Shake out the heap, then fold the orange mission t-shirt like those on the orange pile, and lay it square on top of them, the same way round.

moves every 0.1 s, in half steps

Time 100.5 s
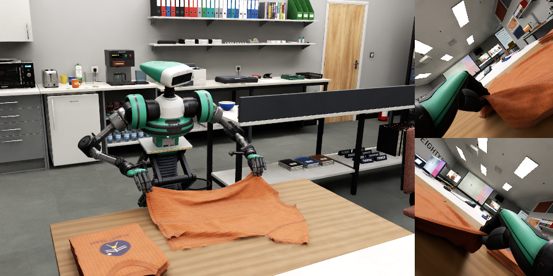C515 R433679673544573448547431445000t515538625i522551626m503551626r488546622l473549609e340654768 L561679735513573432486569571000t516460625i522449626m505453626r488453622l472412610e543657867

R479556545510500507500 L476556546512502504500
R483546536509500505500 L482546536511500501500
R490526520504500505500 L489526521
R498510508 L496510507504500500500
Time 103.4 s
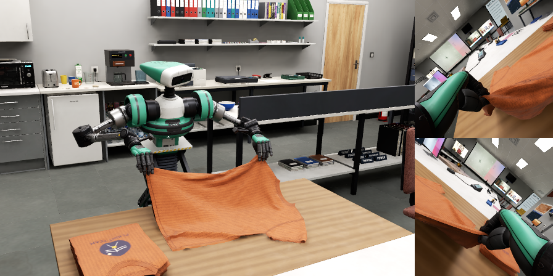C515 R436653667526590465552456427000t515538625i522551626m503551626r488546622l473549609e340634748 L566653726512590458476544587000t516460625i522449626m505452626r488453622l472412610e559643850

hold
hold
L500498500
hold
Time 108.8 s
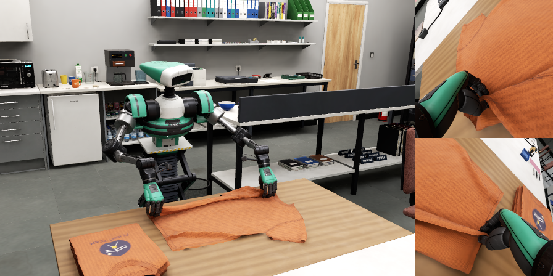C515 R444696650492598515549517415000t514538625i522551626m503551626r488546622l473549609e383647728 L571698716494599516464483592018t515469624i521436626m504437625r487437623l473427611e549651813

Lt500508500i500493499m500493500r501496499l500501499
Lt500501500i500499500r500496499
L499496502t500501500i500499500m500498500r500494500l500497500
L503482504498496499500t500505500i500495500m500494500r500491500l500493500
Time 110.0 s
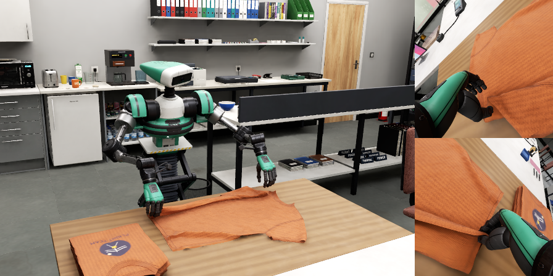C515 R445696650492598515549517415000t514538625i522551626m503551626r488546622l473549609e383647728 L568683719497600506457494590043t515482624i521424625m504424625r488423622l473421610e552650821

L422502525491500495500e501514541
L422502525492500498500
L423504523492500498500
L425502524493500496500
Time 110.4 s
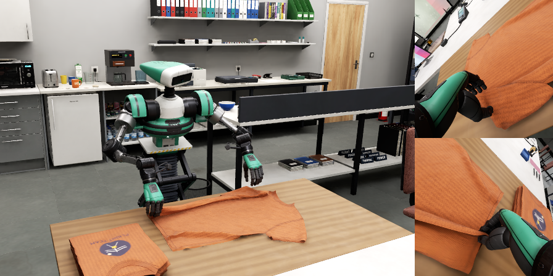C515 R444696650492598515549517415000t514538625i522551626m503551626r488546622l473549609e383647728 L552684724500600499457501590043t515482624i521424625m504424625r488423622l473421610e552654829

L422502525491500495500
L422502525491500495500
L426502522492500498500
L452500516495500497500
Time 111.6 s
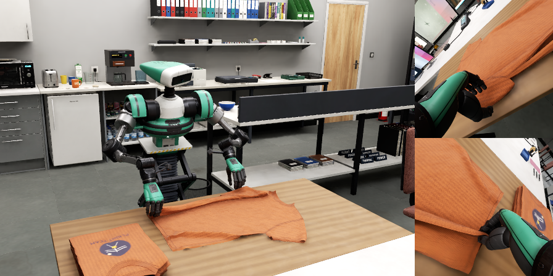C515 R444696650492598515549517415000t514538625i522551626m503551626r488546622l473549609e383647729 L534692729504600492457509590043t515482624i521424625m504424625r488423622l473421610e547660836

L495548502
L498528499
L500518500
L500514500
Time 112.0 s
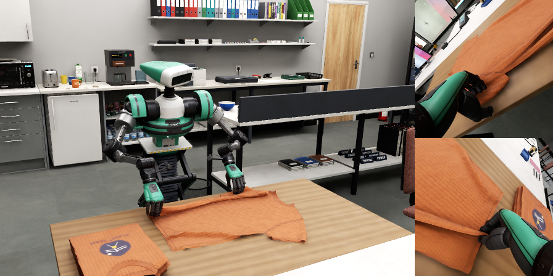C515 R444695650492598515549517415000t514538625i522551626m503551626r488546622l473549609e383647728 L533700729504600492457509590043t515483624i521424625m504424625r488423622l473421610e546662837

hold
hold
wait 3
L501508503t501501501
L502504501t501498501i500502501m500503500r500503500l500501500
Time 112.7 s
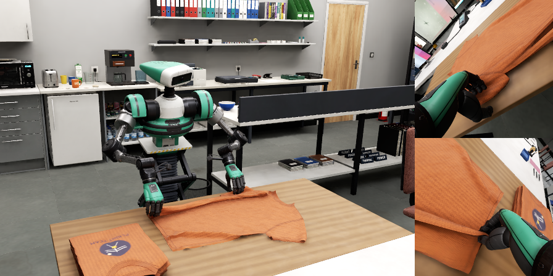C515 R444695651492598515549517415000t514538625i522551626m503551626r488546622l473549609e383647729 L533700729503600492457508590043t515482624i521424625m504424625r488423622l473421610e545662837

Lt501495500i500504500m500505500r500505500l500503500
Lt500495500i500504500m500505500r500505500l500503500
Li500505500m500505500r500505500l500503500
Lt500495500i500504500m500505500r500505500l500504500
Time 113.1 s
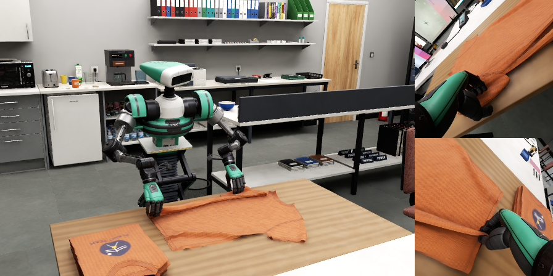C515 R444695651492598515549517415000t514538625i522551626m503551626r488546622l473549609e383647728 L533700729503600492457508590036t515480624i521429625m504430625r488429622l473424609e546662837

Lt500495500i500505500m500505500r500505500
Lt500495500i500505500m500505500r500505500l500504500
Lt500494500i500505500m500505500r500505500l500504500
Lt500494500i500505500m500505500r500505500l500505500
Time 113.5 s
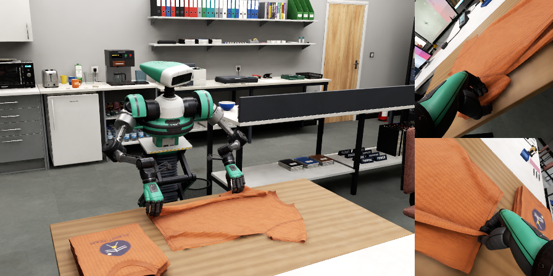C515 R444695651492598515549517415000t514538625i522551626m503551626r488546622l473549609e383647728 L533700729503600492457508590026t515477625i521435625m504436625r488436622l473429610e546662837

Lt500493500i500505500m500505500r500505500l500505500
Lt500493500i500505500m500505500r500505500l500506500
Lt500492499i500505500m500505500r500505500l500506500
Lt500492499i500505500m500505500r500505500l500506500
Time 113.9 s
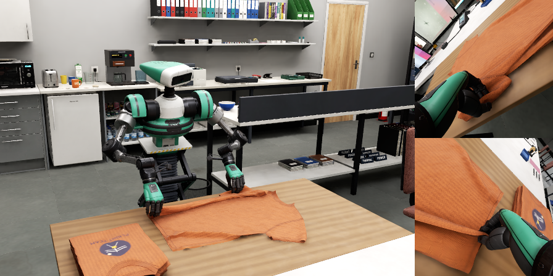C515 R444695651492598515549517414000t514538625i522551626m503551626r488546622l473549609e383647729 L533700729503600492457508590015t515471625i521441626m504442626r488442622l472437610e546662837

Lt500492499i500506500m500506500r500505500l500506500
Li500506500m500506500r500505500l500506500
Lt500495500i500506500m500506500r500505500l500506500
Lt501495500i500507499m500506500r500505500l500506500
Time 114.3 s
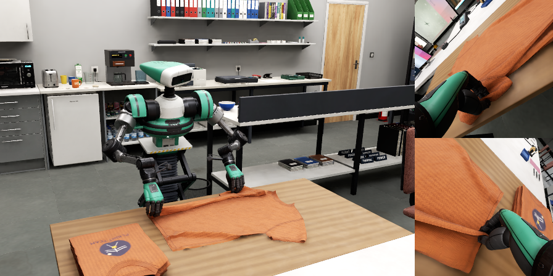C515 R444695650492598515549517415000t514538625i522551626m503551626r488546622l473549609e383647728 L533700729504600492457509590003t514465625i521447626m504448626r487448622l472444610e546662837

Lt501494499i500506498r500505500l500506500
Lt501495499i500504499m500502499l501505499
Lt502482494i499509497m501505497
Lt504468487i498515493m501509495
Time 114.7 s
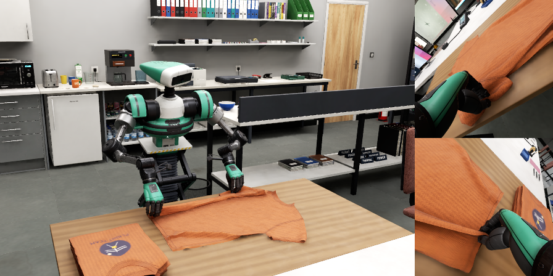C515 R444695650492598515549517415000t514538625i522551626m503551626r488546622l473549609e383647728 L533700729504600492457509590001t515466625i521450626m504450626r487453622l473451609e546662837

Lt505460480i497521490m501512494
Li497522489
L499504502
Lt504461480
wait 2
L499500502
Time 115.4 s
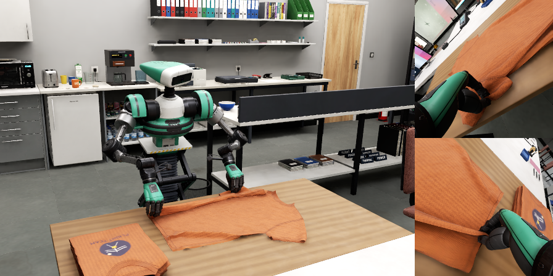C515 R444695650492598515549517415000t514538625i522551626m503551626r488546622l473549609e383647728 L533700729504600492457509590000t516464625i522449626m508451626r487453622l473451609e546662837

R500500500503500504500 L503472499e511488492
R500500500506500505500 L508438493
R501498498509500505500 L512404481
R501498498509500505500 L514392473
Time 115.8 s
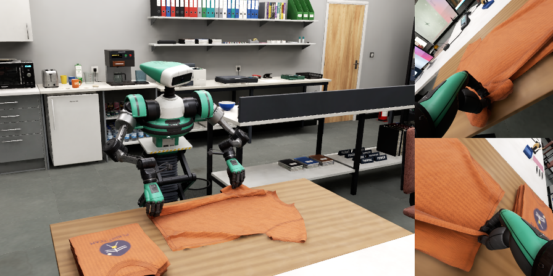C515 R444696651489598519548522415000t514538625i522551626m503551626r488546622l473549609e385646727 L535689728504600492457509590000t516464625i522449626m508451626r487453622l473451609e548659834

R501498498507500504500 L518392460504500502500
R500500500507500504500 L525402447507500504500
R501500498509500505500 L530426432511500505500
R501500498508500506500 L535456423512500506500
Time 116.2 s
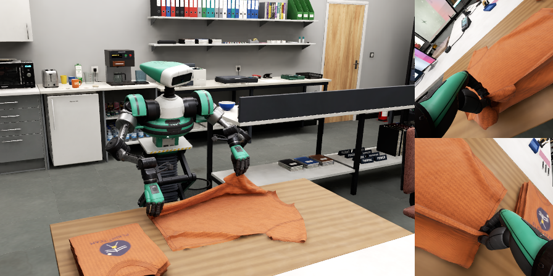C515 R444695650487596524548528417000t514538625i522551626m503551626r488546622l473549609e389644726 L539670718502600496457504590000t516464625i522449626m508451626r487453622l473451609e549654818

R501500498508500506500 L538498418519500507500
R500500500507500504500 L538530418520500508500
R501500498507500504500 L538560421522500509500
R500500500509500505500 L537576424520500510500
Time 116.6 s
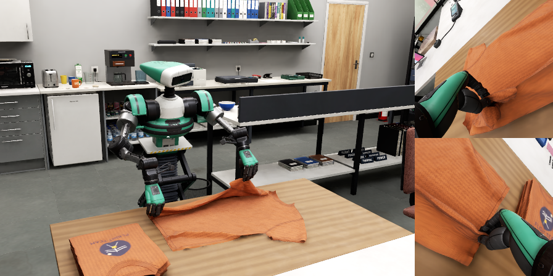C515 R444696650483594529547534418000t514538625i522551626m503551626r488546622l473549609e393641725 L547674702495599511457488590000t516464625i522449626m508451626r487453622l473451609e543647800

R501500498509500505500 L532584438519500507500
R501500498507500504500 L526582450515500506500
R501500498506500505500 L516570468512500504500
R500498500506500505500 L510556480
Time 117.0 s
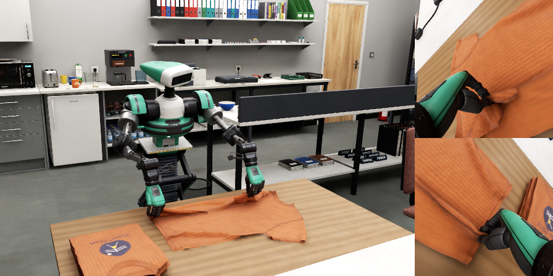C515 R444696650480592535545540420000t514538625i522551626m503551626r488546622l473549609e398638723 L552689691489597523459475587000t516464625i522449626m508451626r487453622l473451609e533640785

R500498500505500503500 L506534492
hold
L502502501500500500500
L500500500
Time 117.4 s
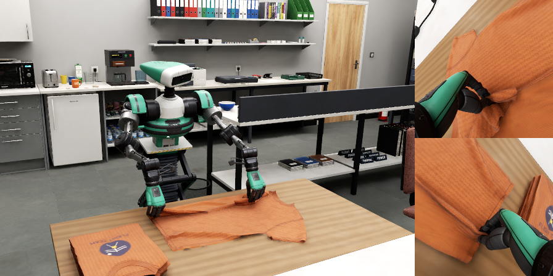C515 R444696650479591537545542421000t514538625i522551626m503551626r488546622l473549609e400637723 L553694690489597523459474587000t516464625i522449626m508451626r487453622l473451609e531639783

hold
hold
R501502498 L501506498
R501506498t505538480i496477489r500501500 L501512498t504462481r500499500
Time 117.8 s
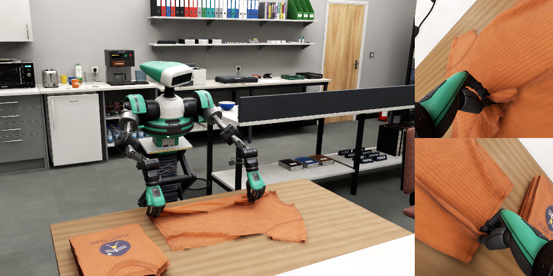C515 R444696650479591537545542421000t514538625i522551626m503551626r488546622l473549609e401637723 L553694690489597524459474587000t516464625i522449626m508451626r487453622l473451609e531639783

R503506499t504527487i498486494m501495496r499506500l498505501 L501510498t502473488i498513494m496504496r499494501l498494501
Rt502504497i499504499m501510500r499517502l498515501 Lt500495496i500495499m497492499r499483502l497486502
Rt500487499i499519501m501513499r499521500l500517500 Lt499511500i500484501m498484500r499481501l499480501
Rt500483500i497519500m500517499r501516499l501513499 Lt500515500i500483500m499480500r500482500l501486500
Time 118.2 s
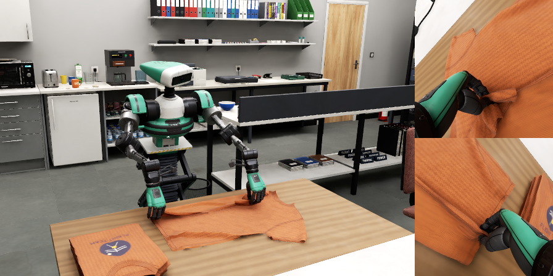C515 R445697650479591537545542421005t515538623i523557626m504560626r487562623l471562610e401637723 L553695690489597524459474587006t515464623i521443626m505442625r486438623l470437611e530639782

Rt500484501i498516499m500511499l501507499 Lt500515501i500485499m499486500r501491498
Rt500494500i499505499m500505500r501503500l501506500 Lt500506500i500494499m499494500l501495499
Lt500501500i500499500
R498496499l500503500 L500496500m500501500
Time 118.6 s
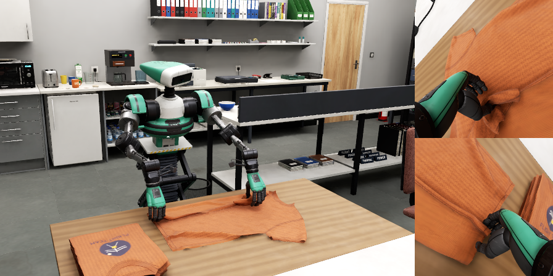C515 R445697650479591537545542421032t515524624i521571625m504570625r488570622l473571610e401636723 L553695690489597523459474587033t515477624i521429625m504429626r487429621l472428609e530639782

R500480496i500499500 L503480499i500501500
R499460493 L505462496
R500450491 L505450494
R498450490498500499500t500497500i500504500m500504500r500504500l500504500 L505450494t500503500i500497500m500497500r500497500l501497500
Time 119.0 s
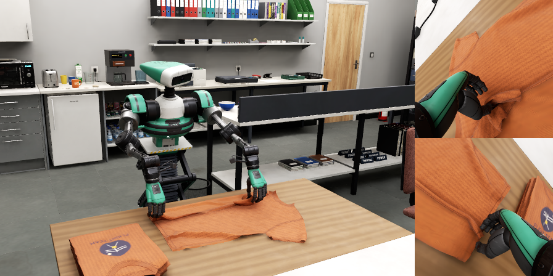C515 R445690648479591537545542421032t515523624i521570625m504570625r488570622l472573609e402634722 L554689689489597523459474587031t515477624i521430625m504430625r487429621l472427609e531636782

R501452494491502495500t500491500i500509500m500509500r500510500l500509500 L506452496495500497500t500508500i500491500m500492500r500492500l501492500
R501452498484504492500t500488500i500512500m500512500r500512500l500511500 L510454498489500495500t500512500i500488500m500488500r500488500l501490500
R500454504480504490500l500508500e436520506 L513458502488500494500
R500454504479504489500 L513458500488500494500l500495500e527504523
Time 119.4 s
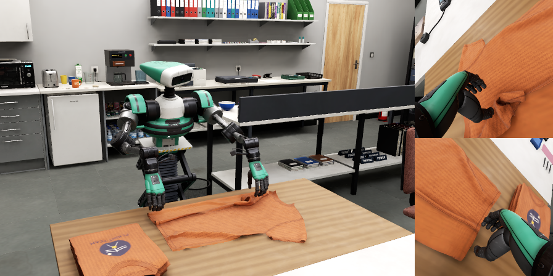C515 R445681647484595528545532417054t515513624i521581625m504582625r488582622l472584610e394635722 L556680688492598518458480589053t515487624i521419625m504419626r487418621l473417609e534636784

R500456504479504489500 L512458499487500495500
R501456503479504489500 L512458499487500495500
R502454501479504489500 L512458499485500494500
R501454503480504487500 L513458500486500493500
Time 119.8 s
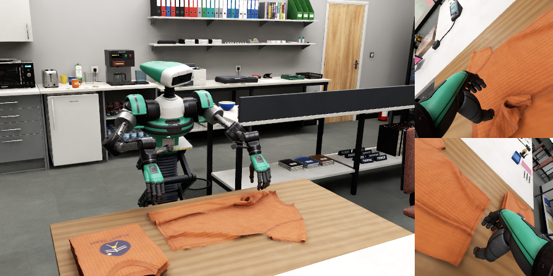C515 R446672647492599513544515412057t515511624i521583625m504583625r488583622l472585610e384638724 L558672688496600508457491590056t515489624i521418625m504417626r487417621l473415609e539637788

R501454503480504487500 L512458499488500494500
R501458503480502490500 L512460499489500495500
R501474503488502494500 L507474499493500496500
hold
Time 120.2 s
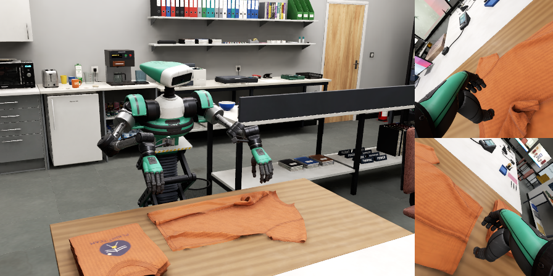C515 R446664647499600500543501410057t515511624i521583625m504583625r488583622l472585610e378639726 L560664687500600501457499590056t515489624i521418625m504417626r487417621l473415609e541637791

hold
R501500498500500500500
hold
L492510507t500494500i500505500m500505500r500505500l500504500
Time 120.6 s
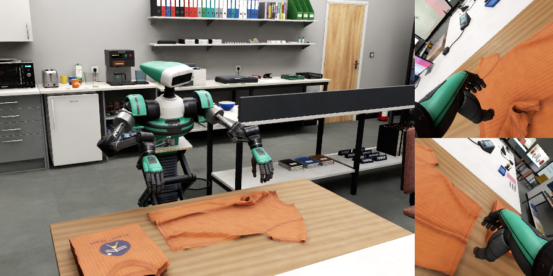C515 R446664647500600500543500410057t515511624i521583625m504583625r488583622l472585610e378639726 L561664687500600501457499590056t515489624i521418625m504417626r487417621l473415609e541637791

R499500502 L477532518
L467550526i500505500m500505500r500505500l500504500
L461556527t500492499i500504499m500502499l500503500
L461554527t500499500i500501500m500502500l500501500
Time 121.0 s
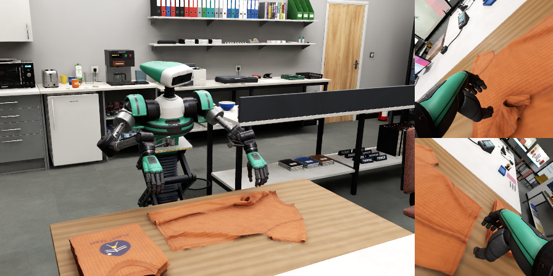C515 R446664647500600500543500410057t515511624i521583625m504583625r488583622l472585610e378639726 L555672691500600500457500590043t515482624i521424625m504423625r487422621l473420609e542644796

L460556529t500495500i500503500m500503500r500501500l500501500
L460554529t500503500i500499500m500501500
L463554528t500502500
L471552521m500499500
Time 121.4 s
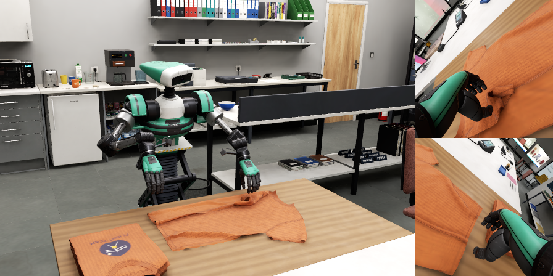C515 R446664647500600500543500410057t515511624i521583625m504583625r488583622l472585610e378639726 L547684697500600501457500590042t515481624i521424625m504425625r487423621l473421609e541652802

L485550512e497516519
L495548504e498510513
L500548500
L500538500
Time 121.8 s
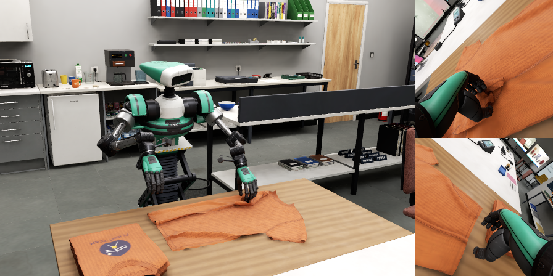C515 R446664647500600500543500410057t515511624i521583625m504583625r488583622l472585610e378639726 L545694699500600501457499590043t515482624i521424625m504424625r487423621l473421609e540655805

L500520500
hold
hold
hold
L500502500
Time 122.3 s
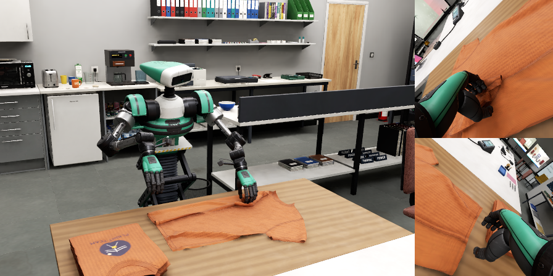C515 R446664647500600500543500410057t515511624i521583625m504583625r488583622l472585610e378639726 L545697699500600501457499590043t515482624i521424625m504424625r487423621l473421609e540656805

L502504501t500498500i500502500m500503500r500503500l500502500
Lt500496500i500504500m500505500r500505500l500504500
Li500504500m500505500r500505500
Lt500496500i500504500m500505500r500505500l500504500
